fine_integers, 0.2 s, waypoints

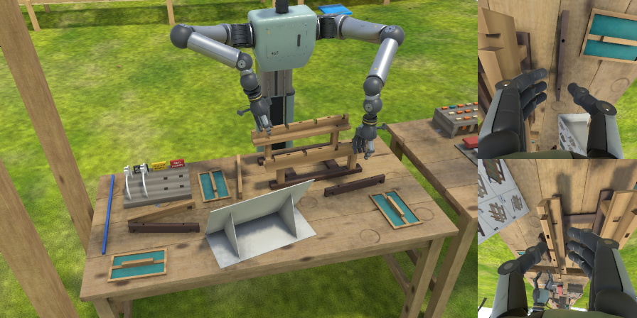R 489 -179 309, 12 27 -96, -99 -2 -13, 34, tips 0 -26 145, 23 25 147, 0 25 146, -23 25 146. L 605 227 188, 4 -6 -100, 99 10 3, 33, tips 0 26 145, 23 -25 146, 0 -25 146, -23 -25 147. Base. Camera 1969 -505 1251, -80 11 -59, 17 98 -6
48920,-17936,30896,-20632,19798,1501,3352,0,-2629,14467,2303,2489,14687,0,2493,14632,-2303,2530,14617,60544,22704,18825,20626,22753,-323,3330,0,2632,14500,2303,-2483,14650,0,-2467,14633,-2303,-2467,14658,0,0,0

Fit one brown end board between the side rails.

47846,-23983,32782,-19882,19389,1662,3405,0,-2674,14478,2303,2477,14693,0,2476,14625,-2303,2486,14609,62328,20605,14138,20910,23273,42,3328,0,2629,14516,2303,-2493,14644,0,-2477,14627,-2303,-2464,14651,1,-9,2
